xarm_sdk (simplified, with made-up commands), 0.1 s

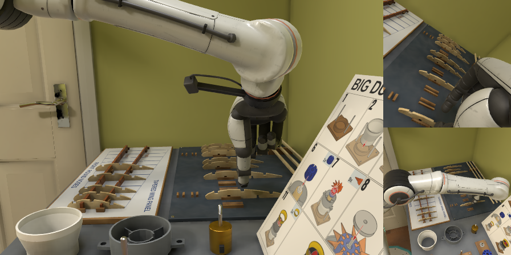R 738 21 57, 0 11 -99, 27 96 10, 8, tips 21 45 177, 22 87 178, 9 62 106, -14 57 93, -30 56 85. Base. Camera 535 -631 288, 15 97 -19, 99 -16 -3
arm.set_servo_cartesian([738.1, 20.8, 56.6, 174.2, -1.8, 164.6])
arm.set_gripper_position(50)
arm.move_thumb(21.4, 45.3, 176.7)
arm.move_index(22.0, 87.3, 178.4)
arm.move_middle(8.8, 61.7, 105.6)
arm.move_ring(-13.9, 57.2, 93.5)
arm.move_little(-30.0, 55.7, 84.8)
base.move(0.0, 0.0, 0.0)

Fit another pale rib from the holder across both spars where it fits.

arm.set_servo_cartesian([743.8, 19.9, 45.8, 173.9, -0.8, 164.5])
arm.set_gripper_position(46)
arm.move_thumb(21.5, 45.1, 176.8)
arm.move_index(21.7, 87.2, 178.3)
arm.move_middle(8.4, 61.2, 105.2)
arm.move_ring(-14.0, 57.2, 93.5)
arm.move_little(-30.1, 55.8, 84.6)
